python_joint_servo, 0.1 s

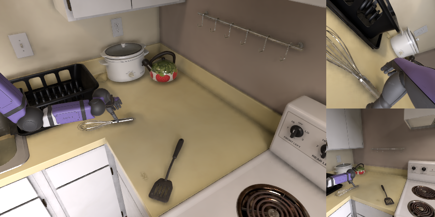R joints 11 12 83 -66 -52 -22, 486 82 71, 29 -11 -95, 31 95 -1, 93, tips 15 -7 122, 21 101 120, 4 102 123, -12 102 120, -28 100 99. Torso joints 598. Base. Camera 187 -880 850, 42 67 -61, 84 -54 -1
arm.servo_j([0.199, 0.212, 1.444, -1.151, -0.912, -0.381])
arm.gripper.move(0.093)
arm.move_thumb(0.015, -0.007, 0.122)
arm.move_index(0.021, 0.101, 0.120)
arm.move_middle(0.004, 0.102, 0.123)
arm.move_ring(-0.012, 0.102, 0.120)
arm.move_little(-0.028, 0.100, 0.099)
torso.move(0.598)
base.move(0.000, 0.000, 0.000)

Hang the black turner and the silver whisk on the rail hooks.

arm.servo_j([0.197, 0.208, 1.427, -1.125, -0.904, -0.411])
arm.gripper.move(0.073)
arm.move_thumb(0.015, 0.005, 0.122)
arm.move_index(0.021, 0.092, 0.122)
arm.move_middle(0.004, 0.090, 0.123)
arm.move_ring(-0.012, 0.091, 0.120)
arm.move_little(-0.028, 0.091, 0.104)
